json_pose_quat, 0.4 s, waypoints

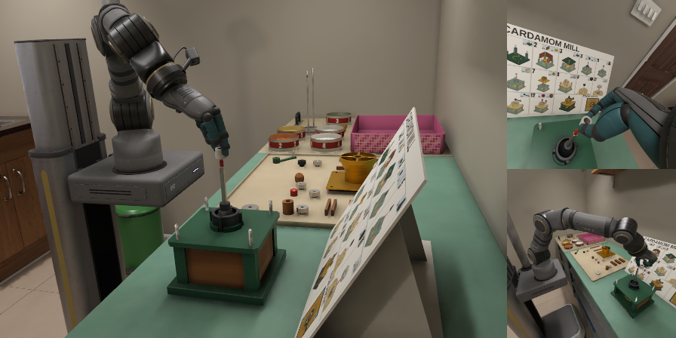R 461 -410 1037, 23 29 -93, 76 -65 -2, 5, tips 13 27 104, 13 52 106, 5 37 56. Base. Camera 707 -1046 1203, -28 92 -29, 96 27 -6
{"arm": {"position": [0.461, -0.410, 1.037], "rotation": [0.085, -0.893, -0.410, -0.167], "gripper": 0.005, "thumb": [0.013, 0.027, 0.104], "index": [0.013, 0.052, 0.106], "middle": [0.005, 0.037, 0.056]}, "base": [0.000, 0.000, 0.000]}

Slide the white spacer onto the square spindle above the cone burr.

{"arm": {"position": [0.457, -0.400, 1.033], "rotation": [0.094, -0.894, -0.408, -0.162], "gripper": 0.000, "thumb": [0.014, 0.032, 0.103], "index": [0.014, 0.046, 0.104]}}
